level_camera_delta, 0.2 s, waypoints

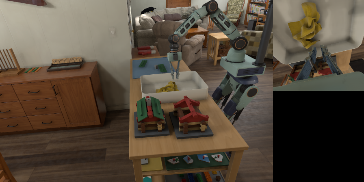R 246 594 1250, 1 97 -25, 100 0 3, 21. Base. Camera 764, -4 49 87, 100 9 0

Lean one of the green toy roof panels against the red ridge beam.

R497509562503499500500
